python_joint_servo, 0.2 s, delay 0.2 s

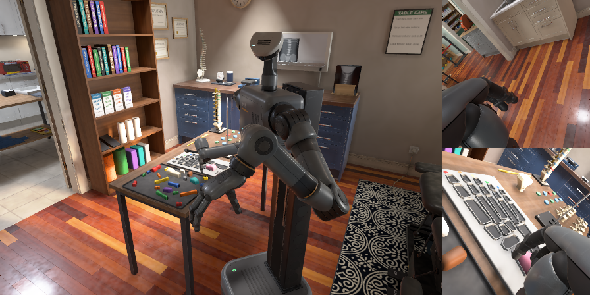R joints -33 12 -5 120 -25 -102 113, 237 -431 74, 0 -3 -100, -43 -90 3, 46, tips 16 3 124, 27 89 125, 6 44 75, -13 40 67. L joints -7 48 37 133 60 -99 11, 422 455 399, 0 0 -100, -100 0 0, 96, tips 17 13 122, 29 -106 123, 6 -107 125, -18 -107 121. Torso joints 728. Base. Camera 586 1006 833, -28 -87 -39, -95 31 -1
right.servo_j([-0.582, 0.207, -0.079, 2.086, -0.437, -1.780, 1.971])
right.gripper.move(0.046)
right.move_thumb(0.016, 0.003, 0.124)
right.move_index(0.027, 0.089, 0.125)
right.move_middle(0.006, 0.044, 0.075)
right.move_ring(-0.013, 0.040, 0.067)
left.servo_j([-0.124, 0.842, 0.648, 2.321, 1.054, -1.728, 0.198])
left.gripper.move(0.096)
left.move_thumb(0.017, 0.013, 0.122)
left.move_index(0.029, -0.106, 0.123)
left.move_middle(0.006, -0.107, 0.125)
left.move_ring(-0.018, -0.107, 0.121)
torso.move(0.728)
base.move(0.000, 0.000, 0.000)

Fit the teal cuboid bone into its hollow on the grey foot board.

right.servo_j([-0.585, 0.366, -0.270, 2.092, -0.464, -1.574, 1.800])
right.move_index(0.027, 0.088, 0.125)
right.move_ring(-0.013, 0.040, 0.066)
left.servo_j([-0.124, 0.843, 0.648, 2.323, 1.054, -1.729, 0.199])
